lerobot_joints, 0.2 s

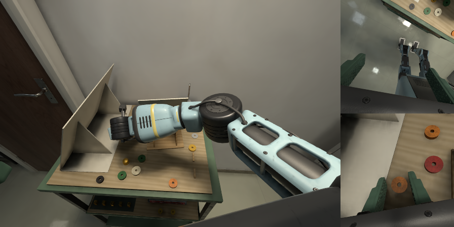R joints 97 -5 -108 66 -133 57 81, 598 102 53, 63 12 -77, 19 -98 0, 40. L joints 151 59 -91 131 -47 102 -103, 260 240 389, 0 0 -100, 0 -100 0, 110. Torso joints 483. Base. Head -12 43. Camera 139 -17 561, 72 -15 -68, -21 -98 0
{"right_j1.pos": 97.1, "right_j2.pos": -5.4, "right_j3.pos": -108.4, "right_j4.pos": 66.2, "right_j5.pos": -132.8, "right_j6.pos": 57.4, "right_j7.pos": 81.1, "right_grip.pos": 36, "left_j1.pos": 150.8, "left_j2.pos": 59.3, "left_j3.pos": -91.1, "left_j4.pos": 131.5, "left_j5.pos": -47.1, "left_j6.pos": 101.9, "left_j7.pos": -103.4, "left_grip.pos": 100, "t1.pos": 483.2, "forward.pos": 0.0, "left.pos": 0.0, "turn_left.pos": 0.0, "pan.pos": -11.9, "tilt.pos": 42.8}

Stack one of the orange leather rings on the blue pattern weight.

{"right_j1.pos": 97.0, "right_j2.pos": -5.5, "right_j3.pos": -108.4, "right_j4.pos": 66.0, "right_j5.pos": -132.7, "right_j6.pos": 57.3, "right_j7.pos": 81.0, "right_grip.pos": 36, "left_j1.pos": 150.8, "left_j2.pos": 59.3, "left_j3.pos": -91.1, "left_j4.pos": 131.5, "left_j5.pos": -47.1, "left_j6.pos": 101.9, "left_j7.pos": -103.4, "left_grip.pos": 100, "t1.pos": 483.2, "forward.pos": 0.0, "left.pos": 0.1, "turn_left.pos": 0.0, "pan.pos": -11.9, "tilt.pos": 42.8}
